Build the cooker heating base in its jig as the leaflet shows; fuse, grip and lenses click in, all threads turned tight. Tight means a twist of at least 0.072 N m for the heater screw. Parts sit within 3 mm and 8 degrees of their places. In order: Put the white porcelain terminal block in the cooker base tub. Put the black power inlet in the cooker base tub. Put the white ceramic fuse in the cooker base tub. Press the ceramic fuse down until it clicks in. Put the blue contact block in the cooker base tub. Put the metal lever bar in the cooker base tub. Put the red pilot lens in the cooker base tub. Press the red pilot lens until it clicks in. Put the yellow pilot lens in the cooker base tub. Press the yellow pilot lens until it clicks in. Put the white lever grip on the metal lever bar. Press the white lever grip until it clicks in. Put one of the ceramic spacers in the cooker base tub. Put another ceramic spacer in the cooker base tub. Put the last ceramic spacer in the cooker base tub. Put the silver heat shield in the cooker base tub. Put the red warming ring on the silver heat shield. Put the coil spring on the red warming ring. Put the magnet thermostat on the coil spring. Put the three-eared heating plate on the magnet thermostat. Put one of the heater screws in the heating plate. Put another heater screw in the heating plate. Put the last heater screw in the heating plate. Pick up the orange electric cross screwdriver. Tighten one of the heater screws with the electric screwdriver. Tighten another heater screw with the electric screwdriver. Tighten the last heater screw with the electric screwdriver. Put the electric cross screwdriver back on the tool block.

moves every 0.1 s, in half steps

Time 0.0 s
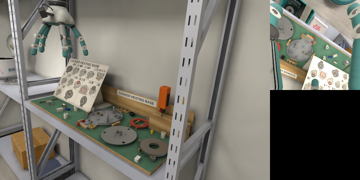C517 R437521412500600500446500584158t500410647i585472647m553573647r447573647l415472647e364413357

R498498496
B503500502
B509499509
B518498517
B527497526
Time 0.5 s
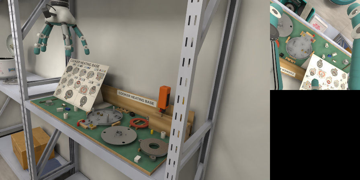C517 R438520417500600500443500582158t500410647i585472647m553573647r447573647l415472647e367413359

B535496533
B542496538
R504500500 B546496542
B548496545
B548496545
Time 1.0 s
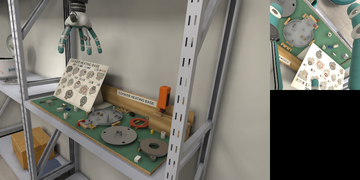C517 R446521445500600500431500573158t500410647i585472647m553573647r447573647l415472647e383413375

B546497544
B543497541
B538497536
B532497530
B524497523
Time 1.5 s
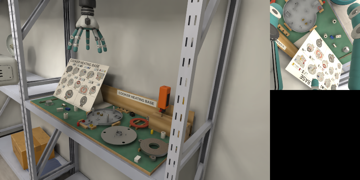C517 R448521470500600500422500563158t500410647i585472647m553573647r447573647l415472647e395413393

B515498514
B506499506
hold
hold
hold
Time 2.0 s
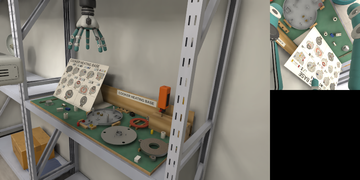C517 R447520472500600500421500561158t500410647i585472647m553573647r447573647l415472647e397413396

hold
hold
hold
hold
hold
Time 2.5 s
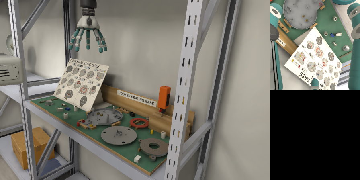C517 R448521473500600500421500561158t500410647i585472647m553573647r447573647l415472647e398413396

R500502496
R500516496e500516500
R500532496e500534500
R500544496e502544502
R500548498e502544504
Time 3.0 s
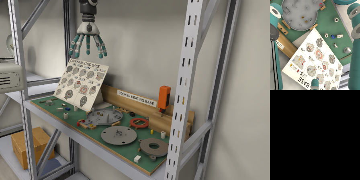C517 R448529473500600500421500561158t500410647i585472647m553573647r447573647l415472647e398419397

R500546496e502542502
R500540496e500542500
R500536496e500542498
R500528496e498540496
R500512496e498526496
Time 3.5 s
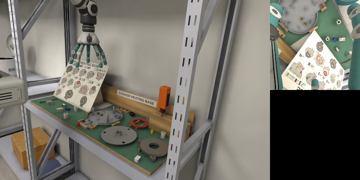C517 R448539473500600500421500561158t500410647i585472647m553573647r447573647l415472647e398430397

hold
hold
hold
hold
R520506465500516500500t500501500i499501500m499499500r501499500l501500500
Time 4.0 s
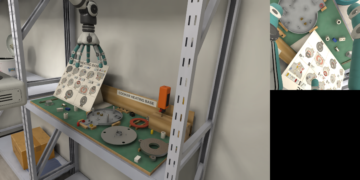C517 R448539472500600500422500562158t500410647i585472647m553573647r447573647l415472647e398431396

R539510432500532500500t500505500i495502500m497496500r503496500l505502500
R552512406502536500500t500508500i492502500m495494500r505494500l508503500
R559514394500536500500t500510500i491503500m494492500r506492500l509503500
R561516393500536500500t500510500i491503500m494492500r506492500l509503500
R563516393498534500500t500507500i490503500m494492500r506492500l510503500
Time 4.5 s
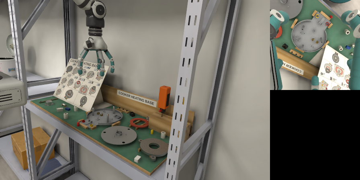C517 R463543446499600501447499585137t500424647i573476647m545562647r455562647l427476647e397429388

R565516393498532498500t500506500i490503500m494491500r506491500l510503500
R565516393498530498500t500505500i490503500m494491500r506491500l510503500
R565514393498530500500t500506500i490503500m494491500r506491500l510503500
R565514395498532500500t500507500i490503500m494491500r506491500l510503500
R567516395500532498500t500508500i490504500m493491500r507491500l510503500
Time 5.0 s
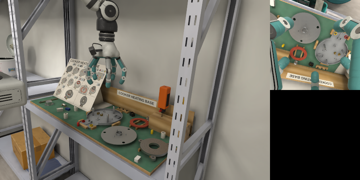C517 R480547418499600501474499597109t500433647i558481647m536549647r464549647l442481647e400430384

R569516395498530498500t500508500i489504500m493491500r507491500l511504500
R569514399498530500500t500508500i489504500m493491500r507491500l511504500
R566512405498528500500t500509500i495502500m497496500r503496500l510503500
R560510419498526498500t500509500i495501500m497496500r503496500l505501500
R549506438498522498500t500509500i496501500m498497500r502497500l503501500
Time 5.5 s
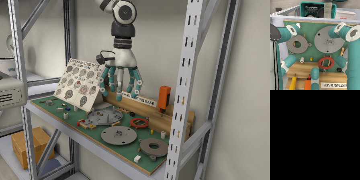C517 R496551393500600501500499600085t500447647i547485647m529540647r471540647l455485647e411432381

R528502465t500505500
R509500488t500506500
Rt500506499i492503498m495493498r505493498l508503498
R498498502t500502500i499500500m500499500r500499500l501500500
R498498500500502500500t500501500m501501500
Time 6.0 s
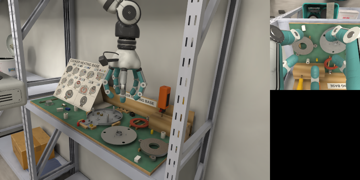C517 R499551390500600500503500600073t500454647i541487646m526535646r474535646l459487646e414433380

hold
R485506511500504500500t500504500i496501500m497497500r503497500l504501500
R462518536498512500500t500507500i492503500m495493500r505493500l508503500
R439528559498518498500t500510500i489504500m493490500r507491500l511504500
R423534575498520498500t500511500i489504500m493490500r507491500l511504500
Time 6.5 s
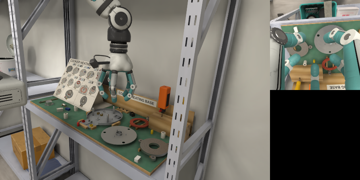C517 R490556400501600499514501599057t500463647i534489647m521529647r479529647l466489647e411432382

R416540578498520498500t500506500i494502500m497496500r504495500l505502500
R416540580500518500500t500506500i496501500m497496500r503496500l504501500
R416540580500518500500t500507497i490503496m494492496r506492496l510503496
R418540578500518500500t500502500i498500500m499499500r501498500l502501500
R418540578500516500500i501500500m500501500
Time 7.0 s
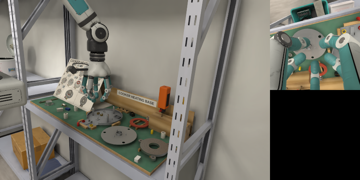C517 R468567422501600497531503595040t500471646i526491646m516522646r484522646l474492646e406431388

R418540578500516500500
R416540580500516500500
R416542580500516500500
R418542578500516498500r500501500
R420540579502516498500
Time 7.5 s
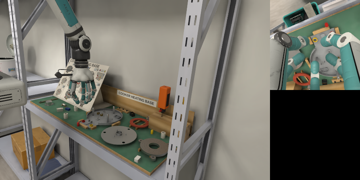C517 R446578444503600495544503589043t500470647i528491646m517524646r483524647l472491647e405433400

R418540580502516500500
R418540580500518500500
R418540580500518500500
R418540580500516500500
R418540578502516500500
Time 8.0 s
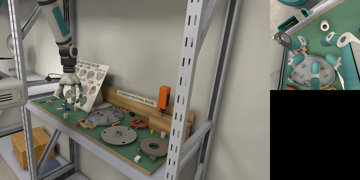C517 R424590466503600493558504581044t500470647i528491646m517524646r483524647l472491647e402440418

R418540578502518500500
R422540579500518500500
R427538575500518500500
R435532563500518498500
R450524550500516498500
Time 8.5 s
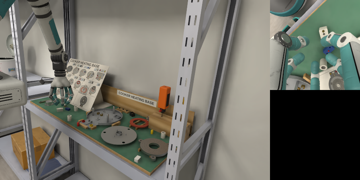C517 R404600486504600492571503570044t500470647i528491646m517524646r483524647l472491647e394451435

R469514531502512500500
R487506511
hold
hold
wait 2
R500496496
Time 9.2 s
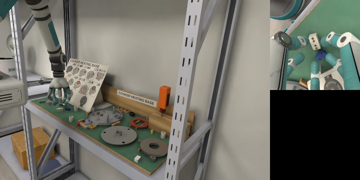C517 R402601489504600492574503568044t500470647i528491646m517524646r483524647l472491647e393453439

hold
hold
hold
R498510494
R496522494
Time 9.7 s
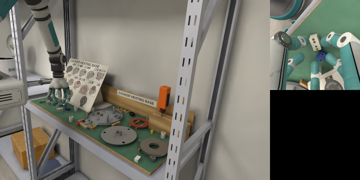C517 R401603489503600492574503568044t500470647i528491646m517524646r483524647l472491647e392454439

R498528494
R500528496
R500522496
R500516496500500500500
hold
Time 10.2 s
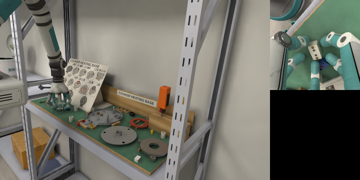C517 R401609488504600492573503568044t500470647i528491646m517524646r483524647l472491647e393458443

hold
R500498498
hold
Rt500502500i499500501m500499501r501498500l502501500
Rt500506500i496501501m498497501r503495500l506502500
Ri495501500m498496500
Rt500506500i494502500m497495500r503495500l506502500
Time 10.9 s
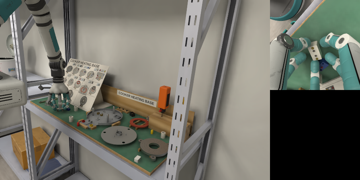C517 R401609489504600492573503568037t500475647i526492647m516522647r485521647l476493647e393458443

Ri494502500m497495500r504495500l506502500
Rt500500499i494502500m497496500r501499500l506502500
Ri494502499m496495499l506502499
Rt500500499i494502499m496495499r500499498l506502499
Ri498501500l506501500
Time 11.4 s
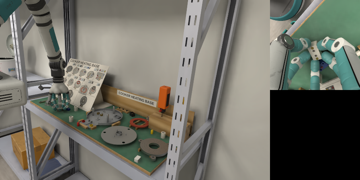C517 R401609489504600492573503568031t500474647i518494647m512516647r485520648l484495647e393458443

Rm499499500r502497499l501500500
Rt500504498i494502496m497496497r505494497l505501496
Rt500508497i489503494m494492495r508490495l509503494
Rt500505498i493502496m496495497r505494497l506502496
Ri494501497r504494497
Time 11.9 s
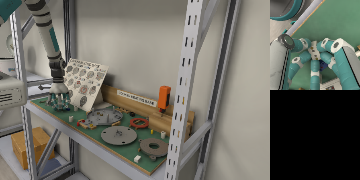C517 R401609489504600492573503568028t500475647i517495646m511514646r487519647l485495646e393458443

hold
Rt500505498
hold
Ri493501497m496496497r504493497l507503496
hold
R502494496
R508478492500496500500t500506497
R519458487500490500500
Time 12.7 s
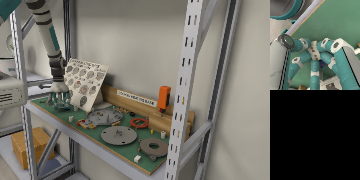C517 R402606488504600492572503569028t500475646i517495646m511514646r486519647l485495646e393457442

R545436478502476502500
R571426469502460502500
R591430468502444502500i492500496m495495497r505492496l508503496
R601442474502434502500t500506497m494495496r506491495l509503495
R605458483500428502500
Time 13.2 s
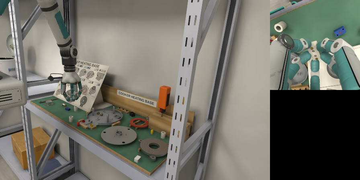C517 R424589481504600496533502594028t500475646i516495646m511514646r486519647l485495646e401445427

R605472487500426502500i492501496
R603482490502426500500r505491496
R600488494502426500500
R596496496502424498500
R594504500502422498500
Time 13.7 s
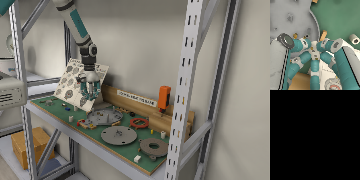C517 R451586480504600501464501593028t500475646i516495646m511514646r486519647l485495646e412446423

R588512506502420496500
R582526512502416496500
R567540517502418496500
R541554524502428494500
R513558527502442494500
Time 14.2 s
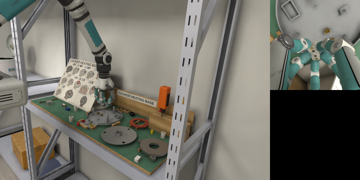C517 R468597485505600506412502548028t500475646i516495646m511514646r486519647l485495646e424456428

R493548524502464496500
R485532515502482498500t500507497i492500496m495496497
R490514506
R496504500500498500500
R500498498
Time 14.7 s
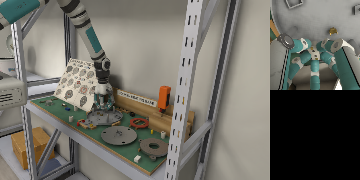C517 R466603488505600506407503536028t500475646i516495646m511514646r486519647l485495646e426461432

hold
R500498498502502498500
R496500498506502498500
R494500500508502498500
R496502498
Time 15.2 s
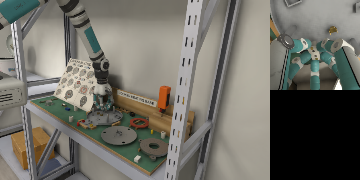C517 R466604488507599510407502537028t500475646i516495646m511514646r486519647l485495646e425460432

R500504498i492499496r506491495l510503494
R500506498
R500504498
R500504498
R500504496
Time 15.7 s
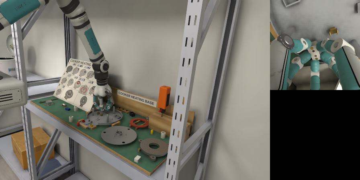C517 R466606488507599510407502537028t500475646i516494646m511514646r486519647l485495646e426461433

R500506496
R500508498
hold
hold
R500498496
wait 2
